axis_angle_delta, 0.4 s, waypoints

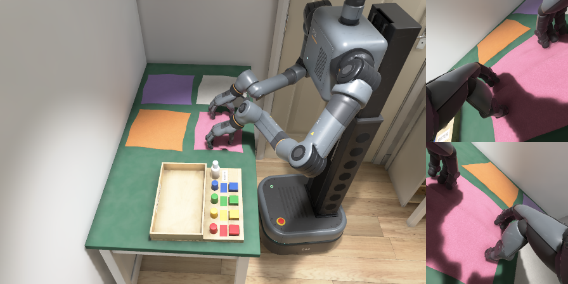R 451 -140 16, 0 1 -100, 99 -13 0, 63, tips 17 6 124, 27 87 125, 6 85 124, -16 86 121. L 475 30 16, 1 0 -100, -99 14 -1, 61, tips 17 -9 123, 27 -87 125, 6 -87 124, -16 -86 121. Base. Camera 602 1020 1051, -6 -69 -72, -100 9 0

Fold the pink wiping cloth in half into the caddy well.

right position: 0.1 0.0 -0.3; rotation: 0.66 -0.58 0.48 0.2; gripper: 7.5; thumb: 0.0 -0.4 0.0; index: 0.1 0.4 0.0; middle: 0.0 1.2 0.1; ring: 0.0 0.5 0.0
left position: 0.0 0.0 -0.3; rotation: 0.57 0.81 0.13 0.5; gripper: 7.7; thumb: 0.1 1.0 0.0; index: 0.0 -0.2 0.0; middle: 0.0 -0.7 0.0; ring: 0.0 -0.4 0.0
base: 0.0 0.0 0.0
